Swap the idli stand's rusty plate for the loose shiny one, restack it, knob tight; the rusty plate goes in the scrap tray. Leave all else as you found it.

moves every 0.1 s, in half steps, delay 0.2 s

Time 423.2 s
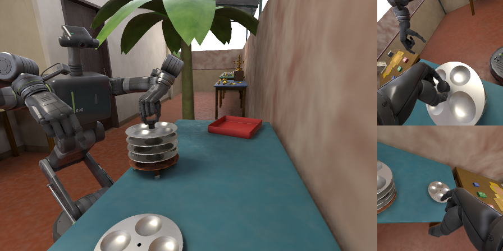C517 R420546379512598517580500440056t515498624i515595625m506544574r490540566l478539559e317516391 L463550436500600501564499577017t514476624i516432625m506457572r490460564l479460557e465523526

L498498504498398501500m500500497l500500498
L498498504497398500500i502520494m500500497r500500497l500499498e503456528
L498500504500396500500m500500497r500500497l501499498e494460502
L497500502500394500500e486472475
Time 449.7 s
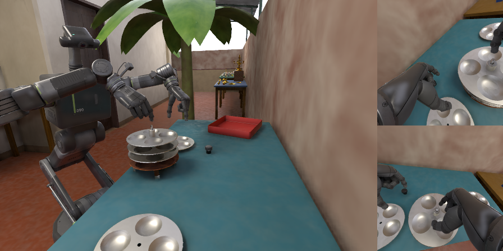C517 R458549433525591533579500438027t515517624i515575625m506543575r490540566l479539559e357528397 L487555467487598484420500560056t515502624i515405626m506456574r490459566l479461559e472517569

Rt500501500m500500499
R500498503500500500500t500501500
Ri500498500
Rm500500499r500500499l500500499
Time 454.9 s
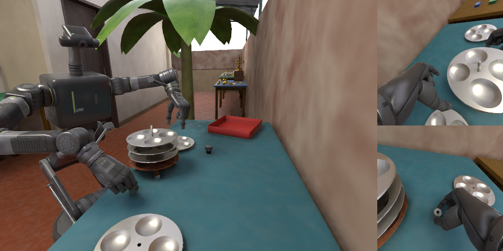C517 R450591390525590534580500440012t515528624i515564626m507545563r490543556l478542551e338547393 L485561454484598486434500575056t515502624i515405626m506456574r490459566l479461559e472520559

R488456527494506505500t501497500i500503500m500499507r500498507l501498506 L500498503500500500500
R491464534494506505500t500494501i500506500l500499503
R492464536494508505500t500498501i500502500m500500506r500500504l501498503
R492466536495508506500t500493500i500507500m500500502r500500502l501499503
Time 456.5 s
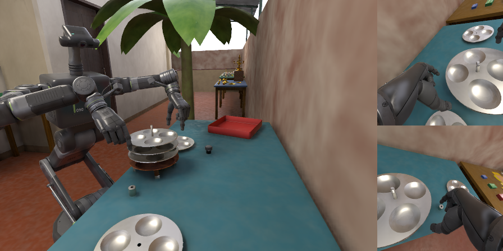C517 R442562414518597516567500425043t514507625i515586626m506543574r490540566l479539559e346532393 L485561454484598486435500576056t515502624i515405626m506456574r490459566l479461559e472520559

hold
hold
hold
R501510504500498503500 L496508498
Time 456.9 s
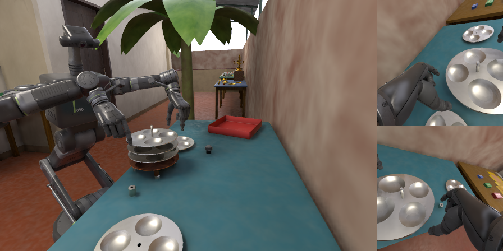C517 R441561417517598514565500424056t515498625i515595626m506543574r490540566l479539559e348531393 L485561454484598486435500576056t515502624i515405626m506456574r490459566l479461559e472520559

R505520506t500501500i500499500 L492520496t500498500i500502500
R510526510t499500500i500501500 L488526491i500501500
R511522512t499500500i500501500m500500499r500500499l500500499 L486520488t500497500
R510514513t500503500i500497500m501500500r500501500l500500501 L484512489i500501500
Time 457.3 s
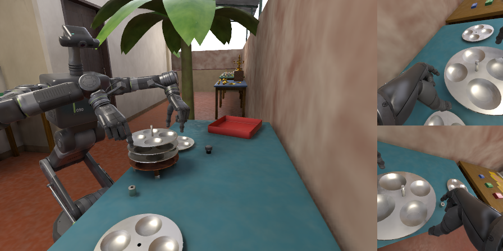C517 R442564418515598514566500425055t515498625i515594626m506543574r490540566l479539559e349533394 L484564453484598486435500576054t515500624i515406626m506456574r490459566l479461559e473522558

R511506512i500497500 L483504490t500498500m500500499
R511498512m500500501r500500501l500500501 L486500491t500497500i500504500m500500501
R510496510t500503500i500498500 L487496492i500504500m500500501
R506480508i500497500 L491480494i501501500m500500499
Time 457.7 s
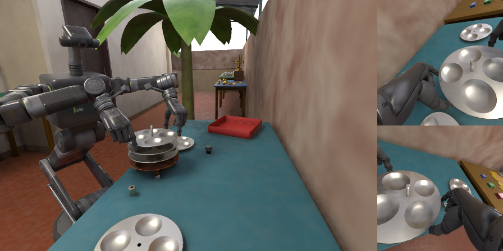C517 R445566420515598514566501425052t514501625i515592626m506543574r490541566l478539560e352534395 L481566451485598486435500576051t514498624i514407625m506456574r490459566l479461559e472523556

R502460506 L492458496t501497500i501501500r500500499l500500499
R502428506t503500500i501500500m500500499r500500499l501500499 L492428496e496464491
R500410507t504501500 L493410500t503497501
R503406518m500500498r500500498 L497406510500502500500
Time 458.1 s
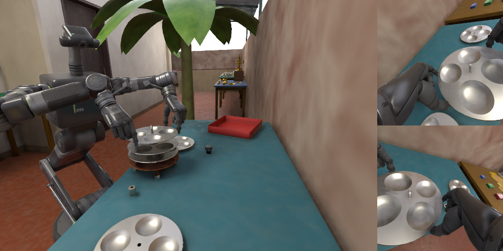C517 R446560420515598514565501424052t511501624i513591625m506543574r490540566l479539560e354530395 L481560450485598486434500576050t512497624i513407625m506456573r490459565l479461559e472519555

R509420533l500500499 L502420526
R518448561500502500500 L511450552
R525476586500504500500 L521476574500504500500
R529492606500504500500 L526492592498506501500e499510583
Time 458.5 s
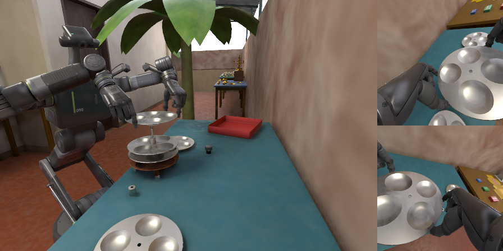C517 R447545426515598514565501424052t511501624i513592625m506543572r490540565l479539559e360522398 L482545456485598487435500576050t512496624i513406625m506456573r490459565l479461558e471513559

R531496612e574480549 L528494599498506501500e494510589
R532498613502504499500 L528498601500506500500e490516590
R529504613 L527504600500506500500e484518586
R526528605500504500500e563478561 L524528592500506500500
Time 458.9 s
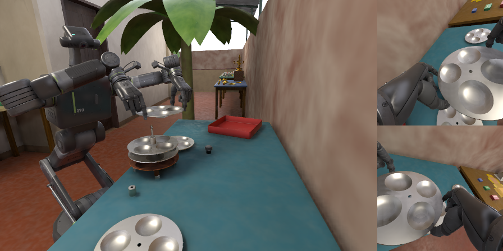C517 R453544446515598513563501422052t511501624i513593625m506543572r490540564l479539558e374518407 L489544475484598487437500578050t511496624i513406625m506456573r490459565l479461558e470516577

R524548596499504498500e555486557 L522548583500508500500
R521572582502504499500e551514552 L519572568
R519584568502504499500e546540545 L516584558500506500500
R514590559502504499500e541550542 L512590546500506500500
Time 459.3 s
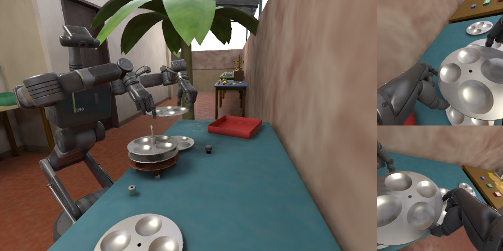C517 R458554465516598512560500420052t511501624i513593625m506543572r490540564l479539558e385517418 L495554493484598488440500580050t511496624i513406625m506456573r490459565l479461558e467522592

R512594556502504499500 L509596543500506500500
R510596550502504499500 L509596538498506501500
R509596546 L506596535498506501500
R507592532500502497500e518562531 L501592524
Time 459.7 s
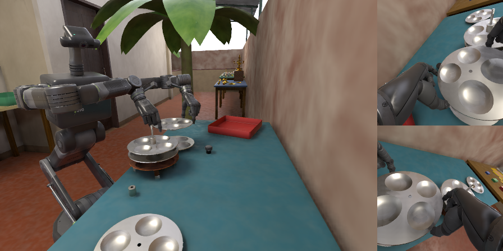C517 R461573476516598512557501418052t511501624i513593625m506543572r490540564l479539558e392527426 L499573502483598488442500582050t511496624i513406625m506456573r490459565l479461558e463529600

R506584521e510564523 L498584514
R502564509 L495562504
R501538504 L493540498
R500516503 L492518496
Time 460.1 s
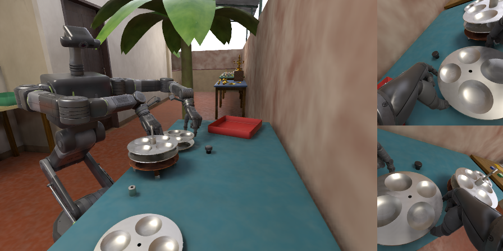C517 R462591480516598512557500418052t511501624i513593625m506543572r490540564l479539558e394538430 L500590506483598488443500582050t511496624i513406625m506456573r490459565l479461558e462534602

R500504503
R500498503500500500500
hold
hold
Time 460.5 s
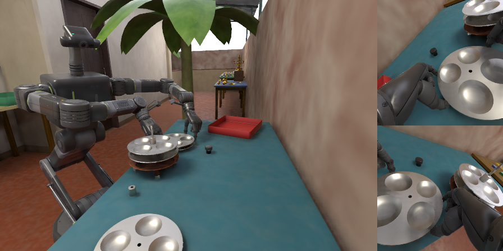C517 R462593480517598512557500418052t511501624i513593625m506543572r490540564l479539558e394540430 L500593506483598488443500582050t512496624i513406625m506456573r490459565l479461558e462534602

R495496496 L500498500i502503501
R486496491 L508498504t503501500i502501501
R480496487 L514498509t503504500i502499501m500500501r500500501l500500501
R479494486t501499500i501502500m500500501r500500501l500500501 L516494511t502505500
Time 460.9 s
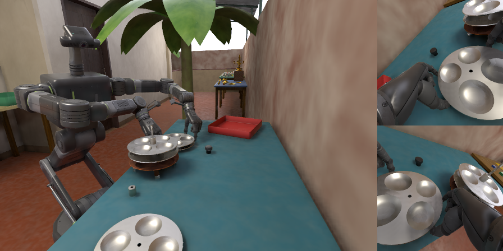C517 R461593480517598512557500418052t514501624i514592625m506543572r490540564l479539558e394539429 L501593507483598488444500583049t514496625i514408625m506456573r490459565l479461558e462534602

R486474491t500497500i500503500m500500502r500500502 L510478510i500498500
R491450494t500499500i500501500 L504460502t500502500
R494418499503496498500 L495448486500496500500e504482495
R496398498505492496500t500504500i500498500 L486448468502492499500
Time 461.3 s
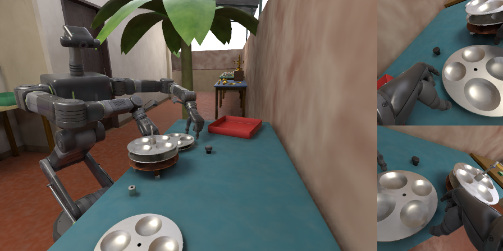C517 R458588478517598512557500418054t515499624i515594626m506543574r490540566l479539559e392537427 L503590508483598488444500583055t515501625i515405626m506456574r490459566l479461559e461534603

R498384497504490495500t500502500i500499500e492448486 L476454451502490499500
R496382495504490495500t500502500m500500499r500500499l500500499 L472460439500486500500
R498388487506490495500t500504500i500496500m500501500r499500500l501500500 L471462434500486500500
R498396474506488495500t500506500 L471460434500484500500
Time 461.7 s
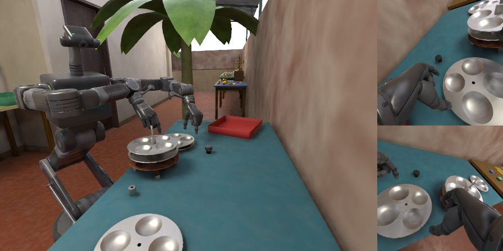C517 R458567478519597516562501421051t515502624i515593626m506543574r490540566l479539559e390526423 L500581499484598487438500578056t515501625i515405626m506456574r490459566l479461559e464531598

R498412457505488494500i500496500m500500501l500500501 L471460434500484500500
R495428439505488494500t500505500i500496500 L470460433499484498500e519480448
R496450418505488494500t500505500i500496500 L471462434499486498500e518478444
R496468404505488494500i500496500r501500500 L469462435500486500500
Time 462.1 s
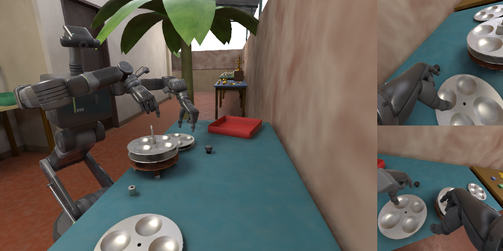C517 R458548470521595521568501426043t515508624i515588626m506544575r490540566l478539560e383519416 L494573486485598485430500571056t515501625i515405626m506456574r490459566l479461559e468528588

R496486391505490494500t500504500i500496500 L471464437501484502500
R497496385506490495500t500503500i500496500 L472462436500484500500
R498510390505490494500t500503500i500496500 L475468446500488500500
R498524400505488494500t500503500i500495500 L480474460499492498500
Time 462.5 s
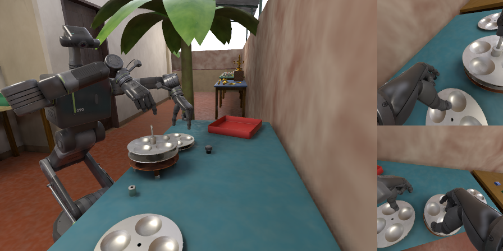C517 R458544448523594527573501432035t515513624i515583626m506544575r490540566l478539560e370522404 L489566473486598484422500563056t515501625i515405626m506456574r490459566l479461559e472524575

R496544418505488494500t500503500i500495500 L489484478
R496558438505490494500t500504500i500495500 L495492494500498500500
R497560462504492495500i500495500 L498498501
R498548481502494496500t500504500i500495500
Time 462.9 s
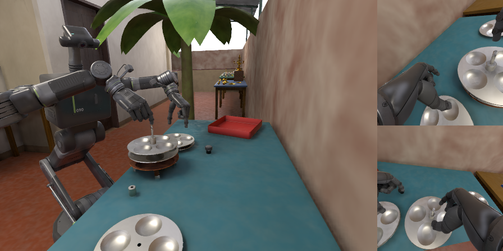C517 R458553431524592532579501438029t515516624i515577626m506544575r490540566l478539560e358530397 L487563467488598483420500560056t515501625i515405626m506456574r490459566l479461559e472522570

R499526496t500504500
R498510501t500501500
Ri500498500m500500499r500500499l500500499
Rt500501500i500499500r499500500l501500500
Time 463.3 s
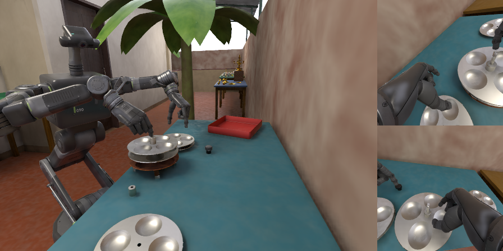C517 R458560429525591534581500441023t515520624i515573626m506543575r490540566l478539560e355535396 L487563467487598483420500560056t515501625i515405626m506456574r490459566l479461559e472522570

Rt500501500i500498500r500500499l500500499
R502500506t500502500i499500500m500500501r500500501l501500500
R509506516m500500501
R514516525502502499500
R516526528
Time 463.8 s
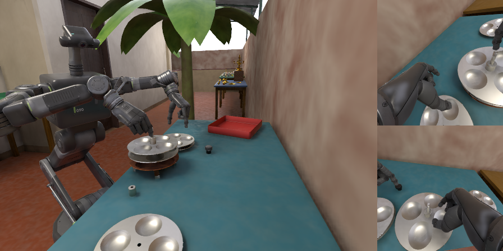C517 R458560429525591534580500441022t515521624i515572626m506543574r490540566l479539559e356535396 L487563467487598483420500560056t515501625i515405626m506456574r490459566l479461559e472522570

R514530525
R510530517
R504520509t500505500i500494500r500500499
R501510504500498500500t500511500
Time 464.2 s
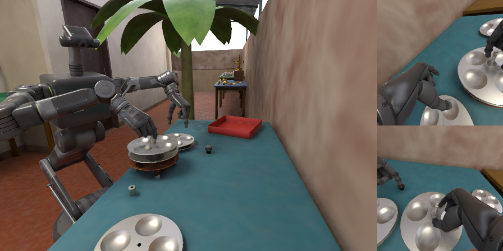C517 R462565435525591534580500440021t515521624i515572626m506543574r490540567l479539559e360538398 L487563467487598483420500560056t515501625i515405626m506456574r490459566l479461559e472522570

Ri500493500
R498498501500500500500t500504500i501493500
Ri500497499
Rt500506498i501492497m500500499r500500499l500500499
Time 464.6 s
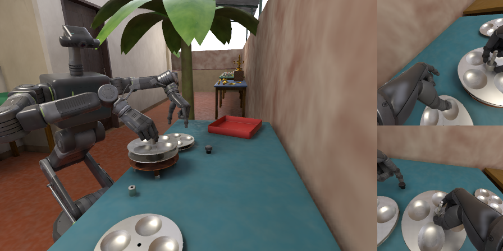C517 R462568435525591534580500441010t515530625i515567626m506543574r490540566l479539559e360539398 L487563467487598483420500560056t515501625i515405626m506456574r490459566l479461559e472522570

Rt502514496i502487496m500500497r500500497l500500498
Rt502517494i503484495l500500497
R497496500t502516495m500500497r500500497
Rt502516495i502484495m500500497r500500497l501501497
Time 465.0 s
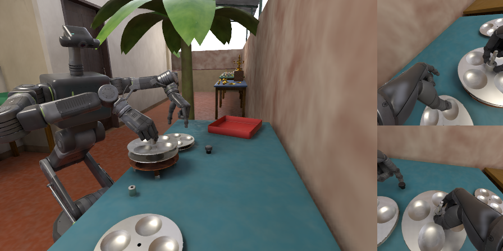C517 R462568435525591534580500440008t515531624i515564625m506543573r490540564l479539558e360539399 L487563467487598483420500560056t515501625i515405626m506456574r490459566l479461559e472522570

Rm500500497r500500497
Rm500500497r500500497l501501498
R497496500m500500497r500500497l500500498
hold
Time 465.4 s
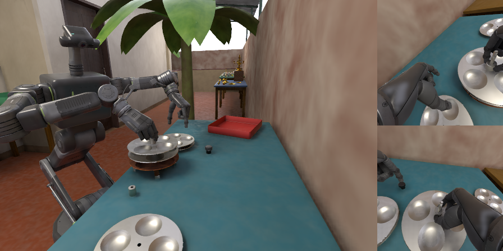C517 R462568435525591534580500440007t515531624i515564625m506544569r491540561l479540555e360539398 L487563467487598483420500560056t515501625i515405626m506456574r490459566l479461559e472522570

Rm500500497r499501498l500500498
hold
Rm500500497l500501499
R497494500m500501498r500501499l500501499
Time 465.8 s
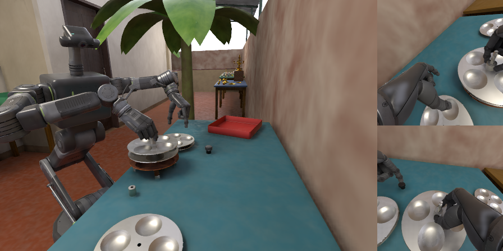C517 R462567435525591534580500440007t515531624i515564625m506544565r490540558l479540552e360539398 L487563467487598483420500560056t515501625i515405626m506456574r490459566l479461559e472522570

R497478500
R497454500
R497426500t503516495m500501499r500501499l500501499
R497408500
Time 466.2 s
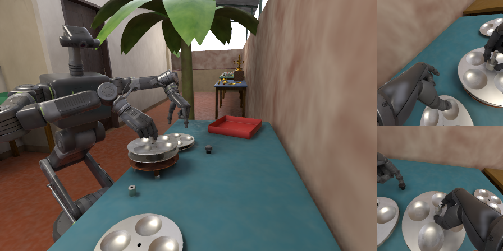C517 R462564435525591534580500440008t515531624i515564625m506544563r490541557l478541551e360537398 L487563467487598483420500560056t515501625i515405626m506456574r490459566l479461559e472522570

R498406497
R494420492r499502499
R488458477
R481494457
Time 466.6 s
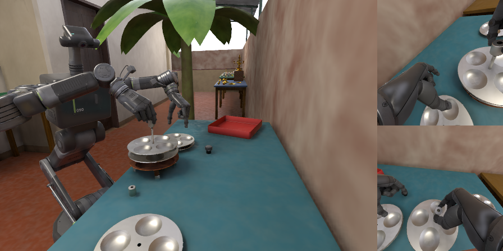C517 R462546434525591534580500440008t515531624i515564625m506545562r490542556l478542551e362528399 L487563467487598483420500560056t515501625i515405626m506456574r490459566l479461559e472522570

R469534435
R462556419
R459568411
R459570411
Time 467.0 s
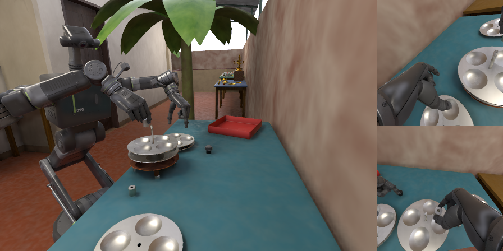C517 R457551423525591534580500440008t515531624i515564625m506545562r489543556l478542550e353531395 L487563467487598483420500560056t515501625i515405626m506456574r490459566l479461559e472522570

R459570411
R459570411500502500500
R459568411
R459570411
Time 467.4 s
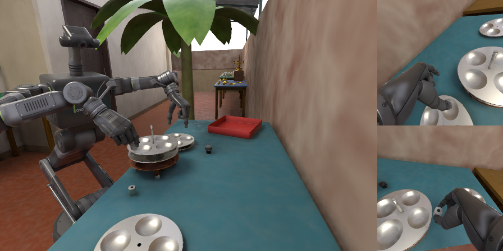C517 R449565404525590534580500440008t515531624i515564625m506545562r489543556l478542550e340538392 L487563467487598483420500560056t515501625i515405626m506456574r490459566l479461559e472522570

R460570413
R463574417
R473578440
R483578468
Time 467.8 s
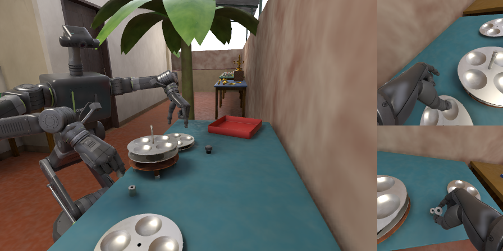C517 R441580386525590534580501440008t515531624i515564625m506545562r489543556l478542550e331544391 L487563467487598483420500560056t515501625i515405626m506456574r490459566l479461559e472522570

R492560489
R496538498
R500516503
hold
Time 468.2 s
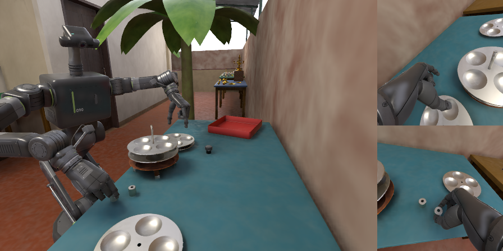C517 R439593382525590534580500440008t515531624i515564625m506545562r489543556l478542550e329549392 L487563467487598483420500560056t515501625i515405626m506456574r490459566l479461559e472522570

hold
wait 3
R501496502
R502496503
hold
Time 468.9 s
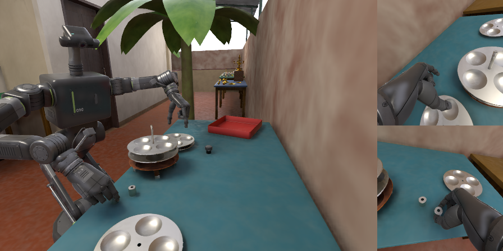C517 R439594382525590534580500440008t515531624i515564625m506545562r489543556l478542550e329549392 L487563467487598483420500560056t515501625i515405626m506456574r490459566l479461559e472522570

hold
hold
R498498501500498500500t501508498i501492498 L496502491500504500500
Rt501500500i500499500 L493510478500510500500
Rt500499500i500501500 L487518460500518500500e503504463
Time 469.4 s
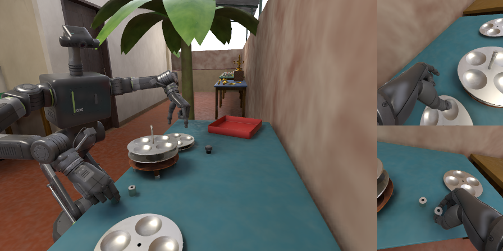C517 R439594382525591534580500440008t515531624i515564625m506545562r489543556l478542550e329549392 L487563467487598483420500560056t515501625i515405626m506456574r490459566l479461559e472523569

R498494501500502500500t500498500i500501500 L486522448499522498500
R495482496t500498500i500502500 L488518454499520498500
R490466493t500501500i500499500 L492514469500514500500
R488452494t500496500i500505500m500500501r500499501l500500501 L494506485
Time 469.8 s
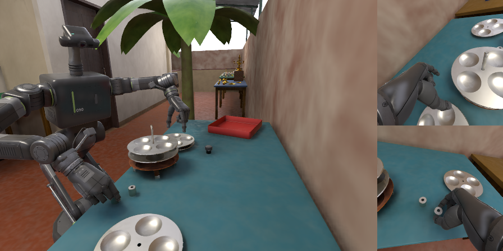C517 R439594382525590534580501440012t516529624i515566626m506545562r489543556l478542550e329549392 L484567458486598485428500570056t515501625i515405626m506456574r490459566l479461559e473524562

R490448503497502502500t500498500i500502500m500499505r500498504l500498504
R496456521495504504500t500492500i500508500m500497506r500499503l501497504 L498498501499500498500
R501468539494506505500t500497500i500501500m500498507r500498506l501499503
R505476546494506505500t500493500i500506500m500500506r500499504l501498503
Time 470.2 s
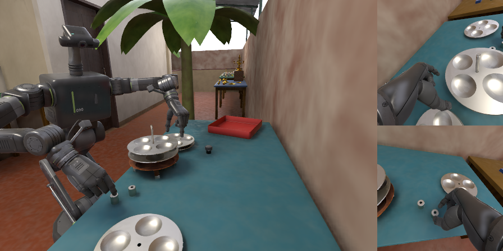C517 R437585381525591533579500439015t515526624i515569626m506544565r490542558l478541553e327545391 L483569455485598486431500573056t515501625i515405626m506456574r490459566l479461559e473525559

R506476548494506505500t500498500i500501500m500501505l501498503 L500498503
R507476547494506505500t500493500i500507500m500500502r500500502l501499503
R507476550494504505500t500498500i500501500m500500502r500500502
R507476550495504506500t500493500i500506500r500500502
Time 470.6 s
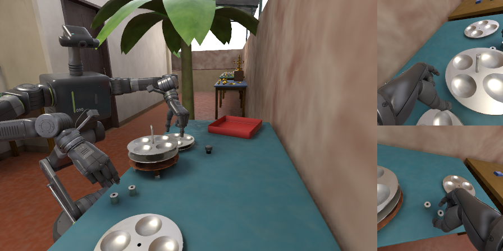C517 R438581390523593528576500435023t515520624i515574626m506543573r490541563l479538557e329543391 L484569455485598486431500573056t515501625i515405626m506456574r490459566l479461559e473525560

R506476548495506506500t500498500i500501500r500500502l500500501
R506476545495506506500t500493500i500507500
R505476546494506505500t500498500i500501500l500501501
R505476546494506505500t500493500i500506500
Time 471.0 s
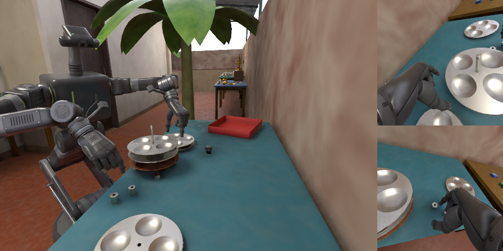C517 R440576399521595523574501432031t515515624i515579626m506543574r490540565l479538558e334541391 L484569455485598486431500573056t515501625i515405626m506456574r490459566l479461559e473525560

R506478548495506506500t500498500i500502500
R507476547495506506500t500493500i500507500
R506476548494504505500t500498500i500502500
R504478542495504504500t500493500i500507500
